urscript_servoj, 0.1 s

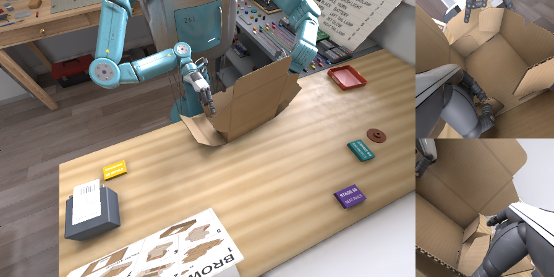R joints 59 37 -95 133 -22 -95 91, 452 -103 811, 49 1 -87, 87 2 49, 88, tips 13 -29 115, 15 105 124, 6 43 74. L joints 62 36 -59 91 77 -69 -29, 513 129 775, -9 8 -99, -30 95 11, 0, tips 18 -36 106, 20 -50 106, 7 -46 60. Torso joints 225. Base. Camera 927 -276 1369, -51 18 -84, 39 92 -4
servoj([1.0218, 0.6544, -1.6538, 2.3138, -0.3873, -1.6534, 1.5881]) # right
rq_move(21) # right
set_thumb([0.013, -0.029, 0.115]) # right
set_index([0.015, 0.105, 0.124]) # right
set_middle([0.006, 0.043, 0.074]) # right
servoj([1.0852, 0.6253, -1.0349, 1.5849, 1.3405, -1.2040, -0.5028]) # left
rq_move(255) # left
set_thumb([0.018, -0.036, 0.106]) # left
set_index([0.020, -0.050, 0.106]) # left
set_middle([0.007, -0.046, 0.060]) # left
set_torso([0.225])
set_base([0.000, 0.000, 0.0000])

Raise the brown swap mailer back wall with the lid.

servoj([1.0768, 0.6428, -1.5863, 2.2807, -0.1834, -1.6174, 1.5576]) # right
rq_move(17) # right
set_thumb([0.014, -0.031, 0.114]) # right
set_middle([0.006, 0.044, 0.075]) # right
servoj([1.0714, 0.6194, -1.0440, 1.5585, 1.3425, -1.2008, -0.5153]) # left
set_thumb([0.021, -0.057, 0.093]) # left
set_index([0.023, -0.033, 0.094]) # left
set_middle([0.006, -0.045, 0.063]) # left
set_base([0.000, 0.000, -0.0003])
